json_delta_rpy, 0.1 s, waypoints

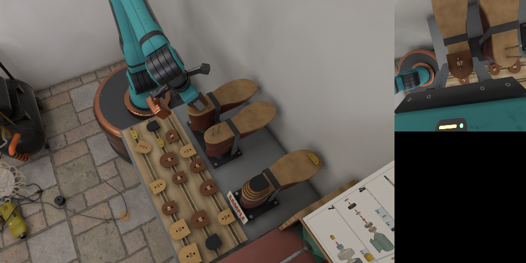R 540 -16 975, 6 40 -91, 99 -17 0, 56. Camera 982 -348 1707, -40 31 -86, 61 79 0

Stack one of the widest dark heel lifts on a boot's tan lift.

{"arm": {"position": {"x": -0.4, "y": -0.2, "z": -26.7}, "rotation": {"roll": -0.2, "pitch": 0.5, "yaw": 0.0}, "grip": 0.43}}
